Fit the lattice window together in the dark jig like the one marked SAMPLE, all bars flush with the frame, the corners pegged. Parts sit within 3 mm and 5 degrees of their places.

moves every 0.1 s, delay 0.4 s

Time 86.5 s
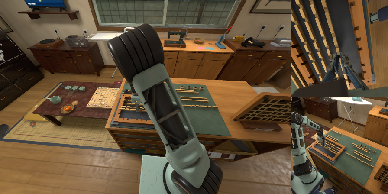C548 R488656363501600500492501400009e496522303 E505548

R500506500
R500506500
R500505500
hold
hold
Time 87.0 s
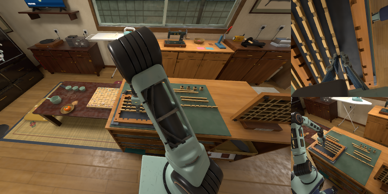C548 R488659363501600501492501400009e495524304 E505548

R500500500
hold
hold
hold
R500500500500500500511
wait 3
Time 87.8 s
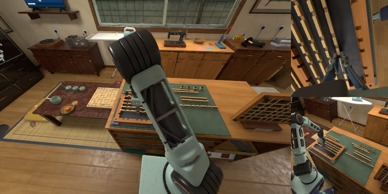C548 R488660363501600501492501400009e495524305 E505548

R500498500
R500493500
R501488500
R501486500
R507487501
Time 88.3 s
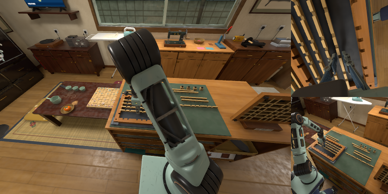C548 R488660363501600501492501400020e495524304 E505548

R523491503
R540495506
R550498507
R554500508500499500500
R555501507
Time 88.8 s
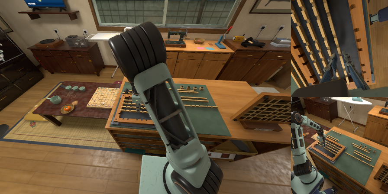C547 R492653363501600501492501400020e499520302 E505548

R556501507
R554500507
R556500508
R555501508
R554501507
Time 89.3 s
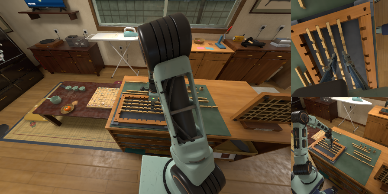C548 R521653367500600501493501400020e513518308 E505548

R556500507
R555500507
R554501508
R554501508
R554501507500499500500
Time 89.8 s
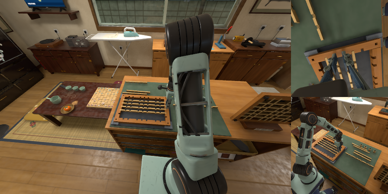C548 R552653371500600500493500400020e527520315 E505548

R554500507
R554500507
R553500507
R552501507
R545501506
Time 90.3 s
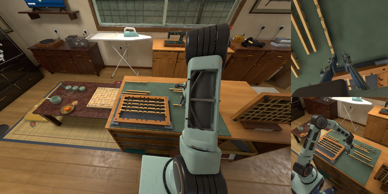C548 R582653375499600500494500400020e543526321 E505548

R533500505
R521500503
R509500501
hold
hold
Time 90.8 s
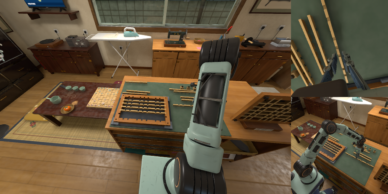C548 R607654378499600500494500400020e558534325 E505548

hold
R500505500
R500511500
R500517501
R500519500
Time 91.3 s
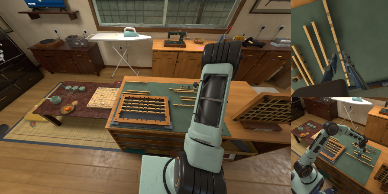C548 R610654378500600500494500400020e559535326 E505548

R500517500
R500512500
R500508500
R500504500
hold
